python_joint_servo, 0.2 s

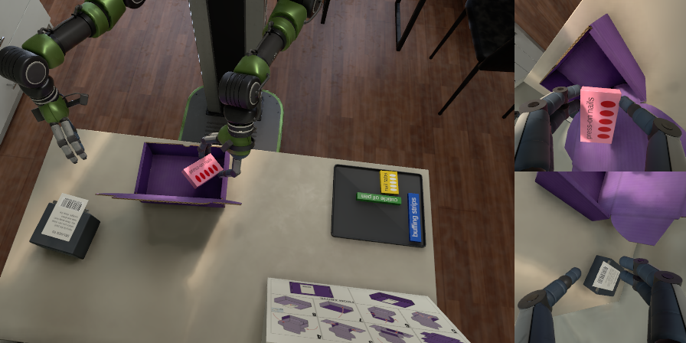R joints 20 -2 106 4 -101 -53, 513 -286 161, 58 40 -71, 59 39 71, 55, tips 0 -36 145, 12 35 147, -12 36 147. L joints -19 -8 106 -16 -67 -98, 486 52 128, 19 -49 -85, 66 71 -26, 51, tips 0 34 145, 12 -34 146, -12 -34 147. Torso joints 757. Base. Camera 879 193 1034, -39 -3 -92, -12 99 2
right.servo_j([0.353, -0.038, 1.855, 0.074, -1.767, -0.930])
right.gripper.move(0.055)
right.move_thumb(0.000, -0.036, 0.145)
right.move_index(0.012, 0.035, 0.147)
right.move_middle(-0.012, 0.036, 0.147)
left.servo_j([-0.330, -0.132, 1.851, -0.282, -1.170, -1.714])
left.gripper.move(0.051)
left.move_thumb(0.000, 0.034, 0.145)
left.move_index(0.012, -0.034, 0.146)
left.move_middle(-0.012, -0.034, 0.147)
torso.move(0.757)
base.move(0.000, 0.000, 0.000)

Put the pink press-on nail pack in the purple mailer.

right.servo_j([0.354, -0.039, 1.856, 0.075, -1.767, -0.931])
right.move_thumb(0.000, -0.037, 0.145)
left.servo_j([-0.514, 0.017, 1.699, -0.397, -1.183, -2.050])
left.gripper.move(0.036)
left.move_thumb(0.000, 0.027, 0.144)
left.move_index(0.012, -0.027, 0.145)
left.move_middle(-0.012, -0.027, 0.146)
